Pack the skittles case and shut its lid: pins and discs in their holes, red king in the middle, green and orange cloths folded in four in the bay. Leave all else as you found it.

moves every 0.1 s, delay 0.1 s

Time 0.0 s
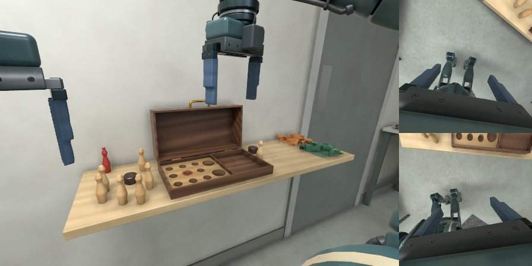C517 R517512340500600501575499566110e572488301 L450525290501600501575499566110e425485221 E459517

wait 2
B501497499
B503493497
B505489495
B506486493
B507483492
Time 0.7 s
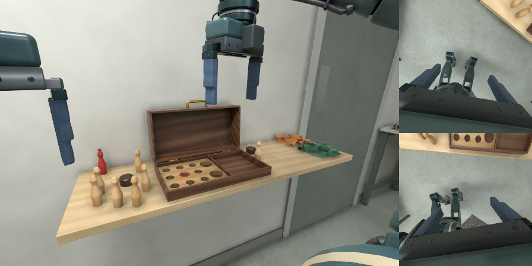C517 R517512340500600501575499566110e573488301 L450525290501600501575499566110e425485221 E459517

B508480491
B509476490
B511474488
B512471487
B512469486
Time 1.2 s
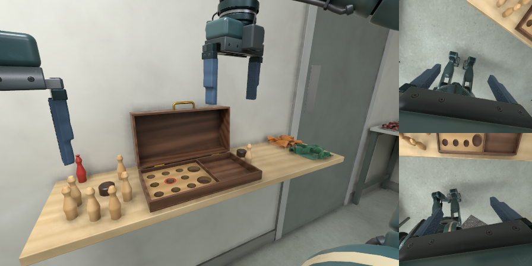C517 R517512340500600501575499566110e572488301 L450525290501600501575499566110e425485221 E459517

B513467485
B514465484
B515463484
B515462483
B516461483
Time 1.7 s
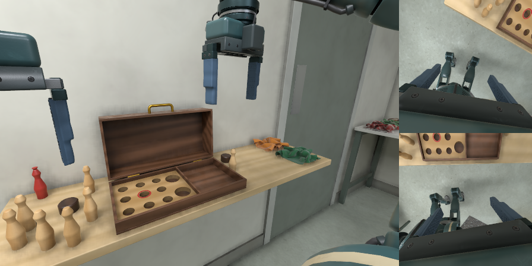C517 R517512340500600501575499566110e572488300 L450525290501600501575499566110e425485221 E459517

B516460482
B516459482
B516459481
B516460482
B516460482
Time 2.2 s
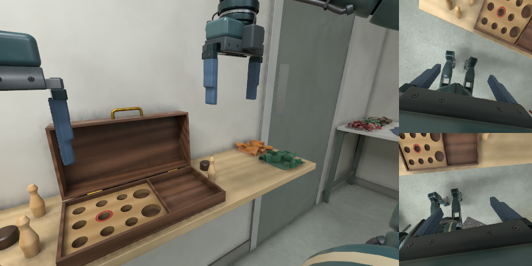C517 R517512340500600501575499566110e572488301 L450525290501600501575499566110e425485221 E459517

B516461482
B515461483
B515463484
B514464484
B514467484
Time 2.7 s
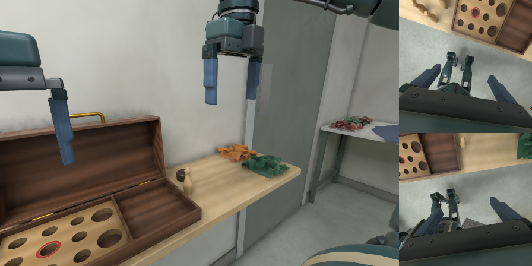C517 R517512340500600501575499566110e572488300 L450525290501600501575499566110e425485221 E459517

B513469486
B512471487
B510473488
B509476489
B508480491
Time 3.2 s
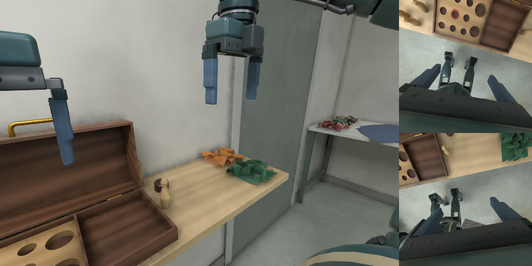C517 R517512340500600501575499566110e572488300 L450525290501600500575499566110e425485221 E459517

B507483493
B506486494
B505489495
B503492496
hold
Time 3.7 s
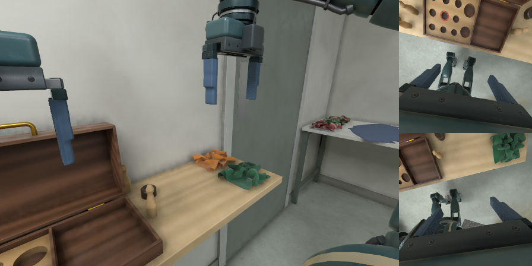C517 R517512340500600501575499566110e572488300 L450525290501600500575499566110e425485221 E459517

hold
hold
hold
hold
hold
hold
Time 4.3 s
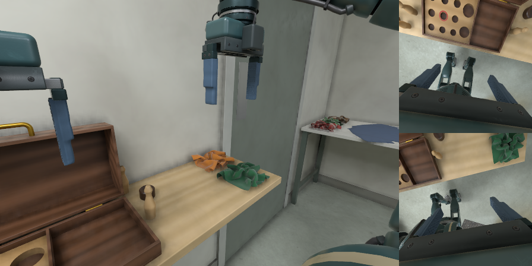C517 R517512340500600501575499566110e572488301 L450525290501600501575499566110e425485221 E459517

R500498500 L500498500
R500494500e500494500 L500494500e500494500
R500487500e500486500 L500487500e500486500
R500480500e500480500 L500480500e500480500
R500475500e499478500 L500475500e501478500
R500474500e498477500 L500474500e501478501
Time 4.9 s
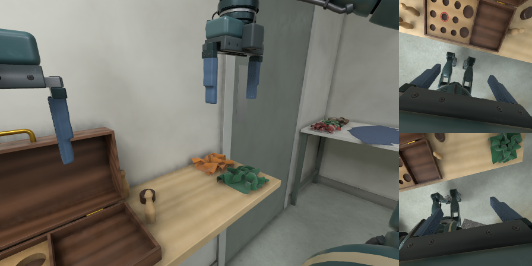C517 R517511340500600501575499566110e572487300 L450524290501600501575499566110e426484221 E459517

R500476500e498478500 L500475500e501479501
R500479500e500479500 L500479500e500479500
R500479500e500479500 L500479500e500479500
R500480500e501479500 L500480500e499479500
R500479500e500479500 L500479500e500479500
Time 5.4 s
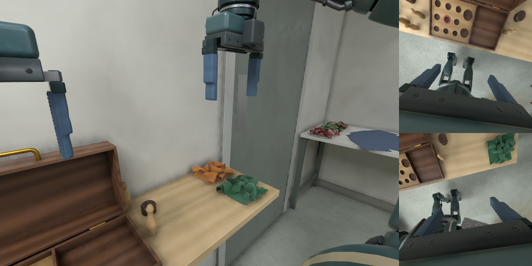C517 R517510340500600501575499566110e572487300 L450523290501600501575499566110e426484221 E459517

R500480500e500479500 L500480500e500479500
R500480500e500479500 L500480500e500479500
R500479500e500479500 L500480500e500479500
R500479500e500479500 L500479500e500479500
R500481500e501479500 L500481500e499479500
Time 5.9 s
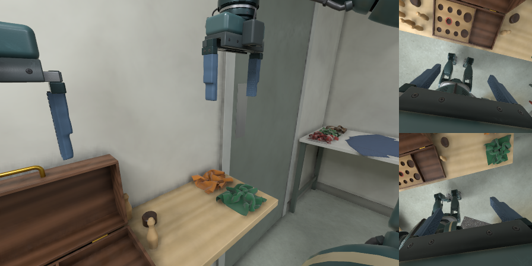C517 R517510340500600501575499566110e572487300 L450523290501600501575499566110e426484221 E459517

R500486500e503481501 L500486500e498479499
R500493500e503489501 L500493500e498487499
hold
hold
hold
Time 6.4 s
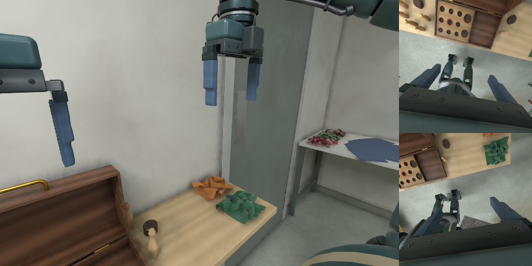C517 R517513340500600501575499566110e573489301 L450525290501600501575499566110e425485221 E459517

hold
hold
E512512
E539537
E572569
E599594
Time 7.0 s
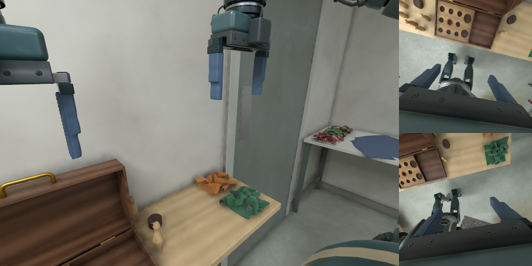C521 R526510339500600501580499560110e578487295 L455523294501600501580499560110e425483227 E464521

E607602
E594590
E563560
hold
hold
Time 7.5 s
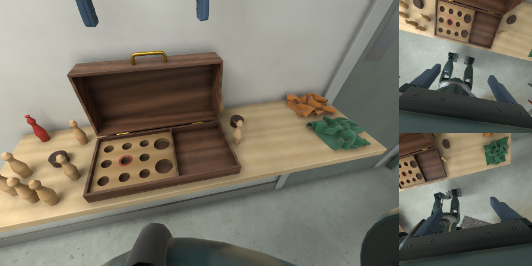C547 R573501318501600501599499517110e600477255 L490513310501600500599499517110e433474264 E491547

hold
hold
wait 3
L501500500
L504501500499499498500
L508501499499498494500
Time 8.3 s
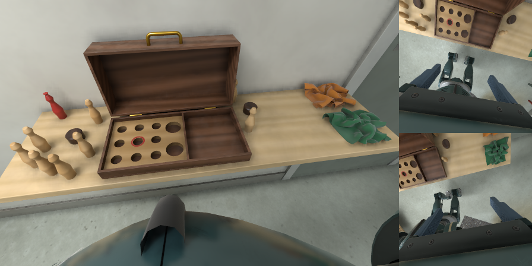C548 R576500316501600501599499514110e601476252 L492513310501600500599499514110e434473266 E492548

L512502498498496491500
L515502497497495489500
L520501497496493486500
L524499497494491483500
L528496495492489480500
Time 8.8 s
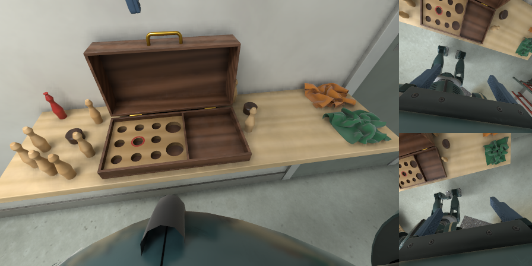C548 R576500316501600501599499514110e601476252 L501514309521598496595480524110e430475268 E492548

L530492494490487478500
L532487494487485476500
L532481495484483474500
L531474497480481472500
L528468499476480471500
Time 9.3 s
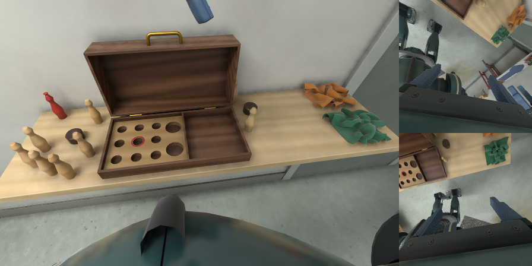C548 R576500316501600501599499514110e601476252 L517507306562577487570454555110e422481273 E492548

L523461503472478471500
L517456508468478470500
L509452514464477470500
L500451522459477470500
L491451529455478469500
